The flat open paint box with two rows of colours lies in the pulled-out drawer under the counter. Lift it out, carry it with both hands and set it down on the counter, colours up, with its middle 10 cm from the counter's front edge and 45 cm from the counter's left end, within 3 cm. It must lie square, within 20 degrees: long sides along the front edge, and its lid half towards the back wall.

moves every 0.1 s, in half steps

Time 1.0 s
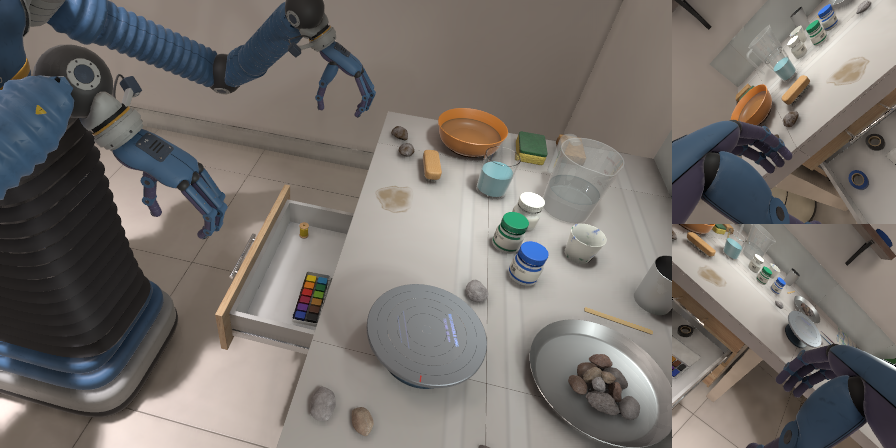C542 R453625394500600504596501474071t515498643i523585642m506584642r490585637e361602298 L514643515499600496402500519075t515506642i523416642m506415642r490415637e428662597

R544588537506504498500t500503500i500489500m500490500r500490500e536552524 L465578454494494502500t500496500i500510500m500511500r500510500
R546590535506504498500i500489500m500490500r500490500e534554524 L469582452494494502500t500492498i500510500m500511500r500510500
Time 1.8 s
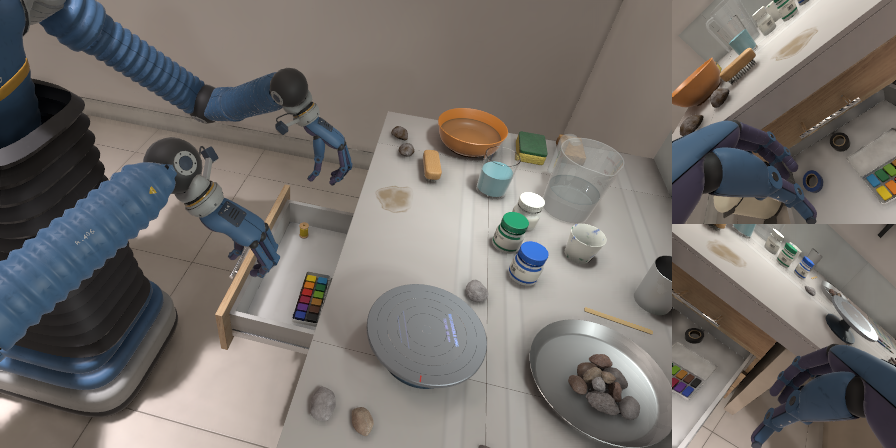C542 R474664409500599512595503469037t515512644i523564642m506564642r490565637e375623310 L507680493496599488401497510037t515487644i523435642m506435642r490435637e415682587

R546588535504502498500t500504500i500497499m500498499e530550538 L498586446496494500500t500496500i500503499m500502499
R544586537504502498500t500511501i499493498m500496499e527552540 L499584448496494500500t500489501i499508498m500504499
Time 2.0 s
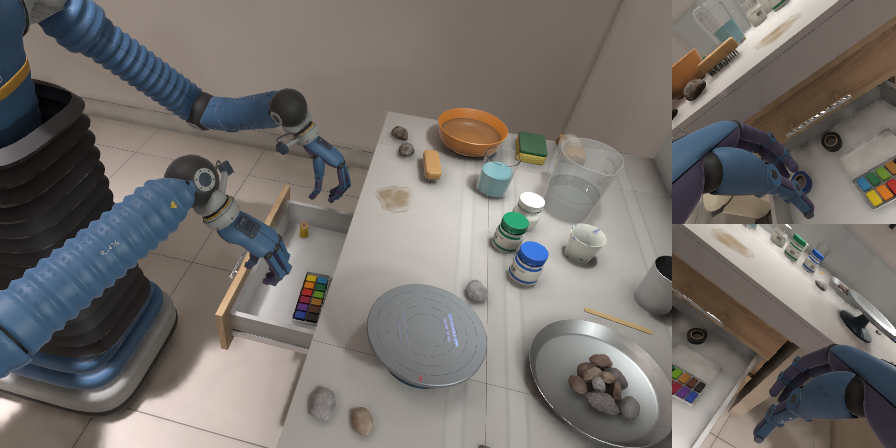C542 R479674413501599513595504468031t515516644i523562642m506563642r490565637e379628314 L507690487496599487400497508032t515484644i523437642m506437642r490435637e412686582

R544588537504502498500t499501500i500501500m500501500e527552542 L499586448496496500500t500499500i500500501m501500500
R546588537t500502500i500501500m500501500e529552546 L499586450496496500500t500496500i500499500m500500501
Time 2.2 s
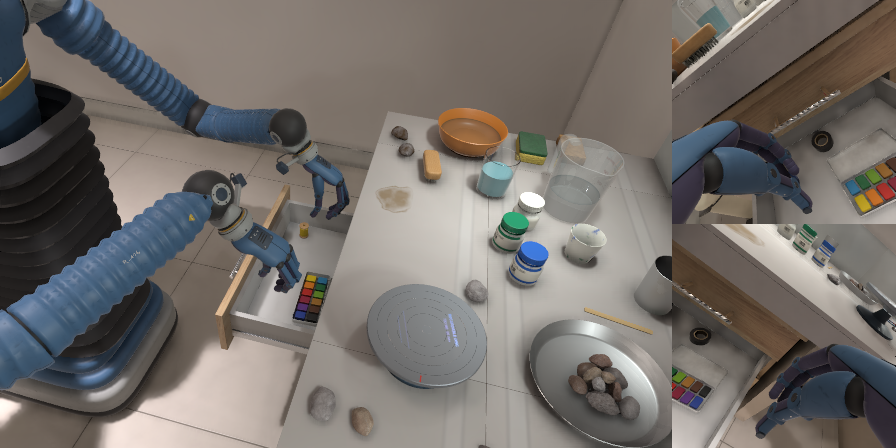C542 R484684417501599515595504468027t515520645i523561641m506563642r490565637e382634319 L507699482496599486400497507027t515480645i523439642m506437642r490435637e410690578

R546588537502502498500t500498499i501504501e529550548 L499588456t500502500i501496501m500498501
R546588537e529548550 L500592464t500501500i500498500
